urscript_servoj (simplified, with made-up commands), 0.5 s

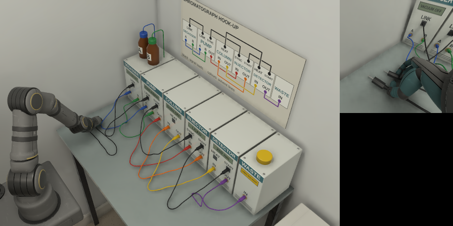R joints -53 30 -20 125 157 20 -111, 423 290 -2, -4 47 -88, 100 9 0, 11, tips 14 23 91, 14 56 92, 5 37 62. Torso joints 536. Base. Camera 20 -854 1163, 44 59 -68, 79 -61 -1
servoj([-0.9217, 0.5210, -0.3416, 2.1846, 2.7479, 0.3576, -1.9401])
rq_move(219)
set_thumb([0.014, 0.023, 0.091])
set_index([0.014, 0.056, 0.092])
set_middle([0.005, 0.037, 0.062])
set_torso([0.536])
set_base([0.000, 0.000, 0.0000])

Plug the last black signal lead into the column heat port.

servoj([-0.9241, 0.5266, -0.3428, 2.1827, 2.7517, 0.3603, -1.9421])
rq_move(247)
set_thumb([0.014, 0.028, 0.091])
set_index([0.016, 0.047, 0.092])
